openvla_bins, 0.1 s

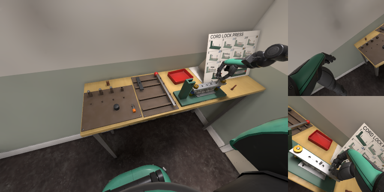R 424 -103 576, -5 63 77, -28 -75 60, 6, tips 15 36 125, 24 56 126, 6 57 125, -10 43 56, -22 42 51. L -425 -7 121, -4 64 77, 31 74 -60, 96, tips 15 12 123, 21 -106 124, 4 -106 125, -13 -107 122, -28 -104 102. Base. Head -18 42. Camera 479, 5 -64 -77

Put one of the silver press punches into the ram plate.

128 128 128 128 128 128 0 128 128 128 128 128 128 128 128 128 128 128 128 128 128 128 128 128 128 128 128 128 255 128 128 128 128 128 128 128 128 128 128 128 128 128 128 128 128 128 128 128 128
